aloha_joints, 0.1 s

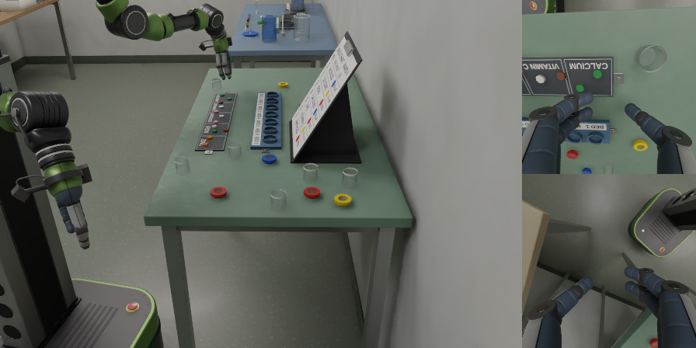R joints 16 -16 117 -18 -66 -147, 398 -336 120, 2 4 -100, -70 71 1, 43, tips 0 -31 146, 12 30 147, -12 30 147. L joints 62 23 66 -16 -53 -138, 359 748 90, 18 -3 -98, -8 100 -4, 44, tips 0 31 145, 12 -30 147, -12 -30 147. Torso joints 795. Base. Camera 915 -966 655, -21 84 -49, 97 23 -2
[1.085, 0.399, 1.157, -0.274, -0.928, -2.413, 0.35, 0.000, 0.031, 0.145, 0.012, -0.030, 0.147, -0.012, -0.030, 0.147, 0.279, -0.287, 2.046, -0.314, -1.145, -2.573, 0.34, 0.000, -0.031, 0.146, 0.012, 0.030, 0.147, -0.012, 0.030, 0.147, 0.795, 0.000, 0.000, 0.000]

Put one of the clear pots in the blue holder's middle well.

[1.128, 0.441, 1.075, -0.292, -0.882, -2.517, 0.35, 0.000, 0.031, 0.146, 0.012, -0.030, 0.147, -0.012, -0.030, 0.147, 0.300, -0.294, 2.048, -0.332, -1.139, -2.615, 0.35, 0.000, -0.031, 0.146, 0.012, 0.030, 0.147, -0.012, 0.030, 0.147, 0.795, 0.000, 0.000, 0.000]
